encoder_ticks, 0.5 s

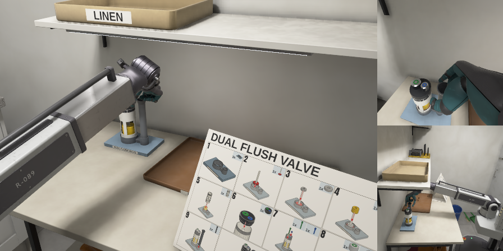R joints -17 102 184 31 -65 5, 732 347 183, -19 52 -83, 94 34 -1, 24, tips 15 17 122, 15 78 123, 7 34 84, -8 31 76, -18 32 67. Torso joints 508. Base. Camera 119 -657 661, 57 69 -44, 76 -65 -1
1852,3205,184,2402,1314,2106,24,15,17,122,15,78,123,7,34,84,-8,31,76,-18,32,67,508,0,0,2048

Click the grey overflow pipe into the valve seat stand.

1828,3200,181,2340,1330,2111,25,15,18,122,15,79,123,7,36,87,-8,31,78,-18,33,70,508,0,0,2048
